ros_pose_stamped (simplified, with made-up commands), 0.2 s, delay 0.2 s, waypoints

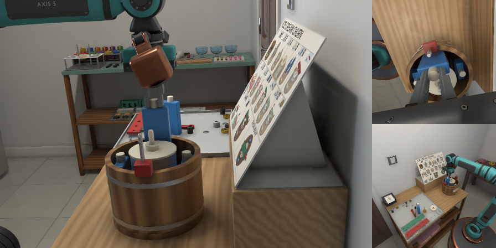R 525 158 1047, 0 0 -100, 96 28 0, 19. Camera 930 -628 1284, -37 87 -32, 93 37 -7
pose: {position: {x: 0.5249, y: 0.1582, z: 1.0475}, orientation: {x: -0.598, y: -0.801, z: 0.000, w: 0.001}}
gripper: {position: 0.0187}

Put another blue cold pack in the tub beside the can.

pose: {position: {x: 0.5240, y: 0.1589, z: 1.0273}, orientation: {x: -0.598, y: -0.801, z: 0.000, w: 0.001}}
gripper: {position: 0.0000}
